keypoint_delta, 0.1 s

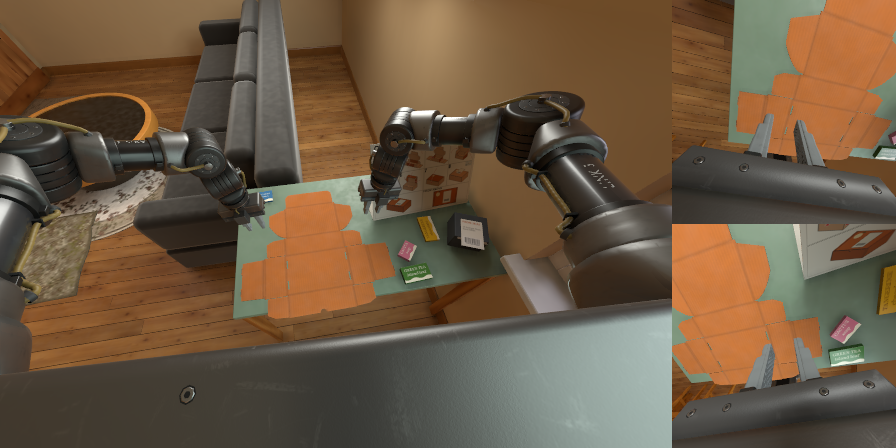R 114 627 447, -9 100 -1, 98 10 16, 29. L -245 627 387, 10 100 2, 98 -10 16, 30. Base. Head -6 58. Camera 832, 0 85 53, 100 0 0

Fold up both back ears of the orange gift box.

R500522500 L500522500 B500500500
